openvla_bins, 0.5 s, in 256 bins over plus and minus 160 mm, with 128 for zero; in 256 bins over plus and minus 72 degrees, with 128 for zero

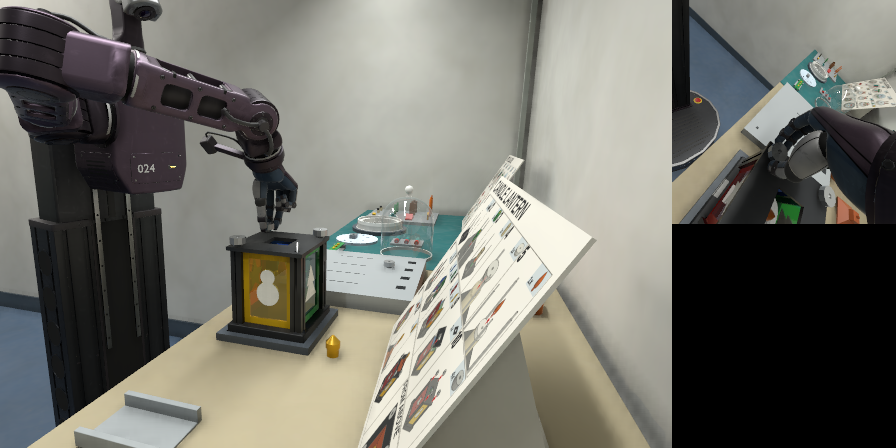R -120 0 751, -5 99 14, 26 -12 96, 21, tips 12 22 104, 20 56 105, 5 55 106, -8 34 55, -18 33 50. Base. Camera 287, 2 -98 -20

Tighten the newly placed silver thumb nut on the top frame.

127 128 128 124 196 138 10 129 135 126 128 123 127 128 123 126 128 128 126 129 128 125 128 128 128
